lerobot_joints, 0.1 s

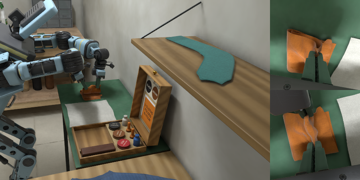R joints 140 24 -110 120 72 -74 99, 489 -67 67, 42 0 -91, 0 -100 0, 3. L joints 129 -8 -102 51 -70 88 57, 565 -65 67, -12 0 -99, 1 -100 0, 3. Torso joints 331. Base. Camera 234 -1554 799, 33 83 -44, 94 -34 6
{"right_j1.pos": 140.0, "right_j2.pos": 23.8, "right_j3.pos": -110.1, "right_j4.pos": 119.8, "right_j5.pos": 72.2, "right_j6.pos": -73.7, "right_j7.pos": 99.5, "right_grip.pos": 3, "left_j1.pos": 129.1, "left_j2.pos": -7.8, "left_j3.pos": -102.1, "left_j4.pos": 51.0, "left_j5.pos": -70.4, "left_j6.pos": 88.2, "left_j7.pos": 57.4, "left_grip.pos": 3, "t1.pos": 331.4, "forward.pos": 0.0, "left.pos": 0.0, "turn_left.pos": 0.0}

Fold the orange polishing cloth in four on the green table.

{"right_j1.pos": 139.0, "right_j2.pos": 25.9, "right_j3.pos": -111.3, "right_j4.pos": 121.3, "right_j5.pos": 70.0, "right_j6.pos": -73.1, "right_j7.pos": 99.5, "right_grip.pos": 4, "left_j1.pos": 127.8, "left_j2.pos": -10.4, "left_j3.pos": -102.6, "left_j4.pos": 47.8, "left_j5.pos": -71.1, "left_j6.pos": 87.4, "left_j7.pos": 56.8, "left_grip.pos": 4, "t1.pos": 331.6, "forward.pos": 0.0, "left.pos": -0.1, "turn_left.pos": 0.0}
